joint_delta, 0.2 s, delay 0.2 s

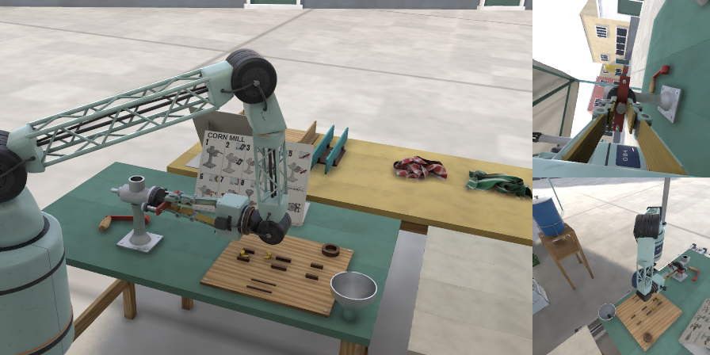R joints 52 69 105 38 95 -86, 471 -230 168, 0 100 0, 0 0 -100, 23. Torso joints 219. Base. Camera -891 -976 1010, 86 28 -43, 33 -94 5

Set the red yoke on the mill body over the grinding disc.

R500500502500499499511 B500500500
